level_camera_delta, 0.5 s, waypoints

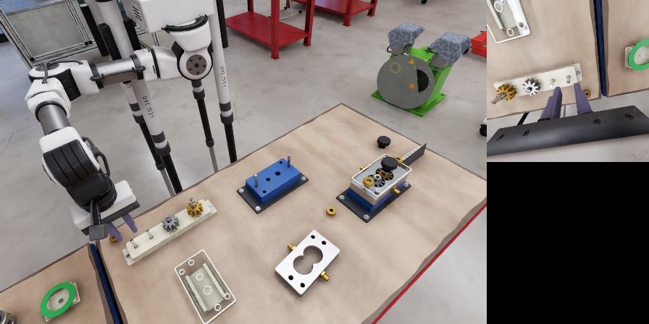R -307 521 309, 0 100 1, -82 1 -58, 24. Base. Camera 615, -5 72 70, 100 7 0

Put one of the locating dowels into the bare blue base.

R500552498 B500500500
